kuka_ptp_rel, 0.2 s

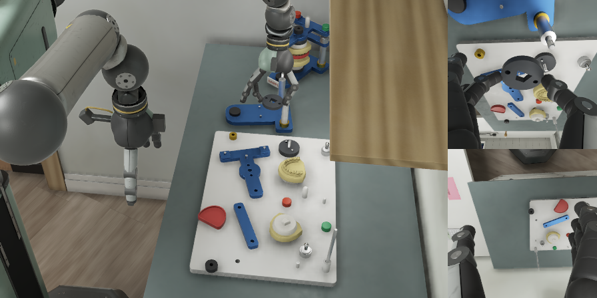R joints 132 37 -104 139 -72 30 103, 351 -134 378, 0 0 -100, 0 100 0, 126, tips 0 -75 145, 23 74 147, 0 74 147, -23 74 147. L joints 97 46 -126 68 -56 29 -71, 601 380 143, -2 -25 -97, 99 -14 2, 52, tips 0 35 145, 23 -77 146, 0 -34 146, -23 -78 145. Torso joints 893. Base. Camera 585 -939 1223, -6 72 -70, 100 9 0

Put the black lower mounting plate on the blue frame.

R: PTP_REL {A1 -0.27, A2 -0.05, A3 -0.16, A4 0.09, A5 0.11, A6 -0.41, A7 0.08}
L: PTP_REL {A1 -1.97, A2 -0.40, A3 -0.02, A4 -4.55, A5 -4.76, A6 1.84, A7 -19.62}
L: GRIP(36.9)
SET_torso({t1 2.3})
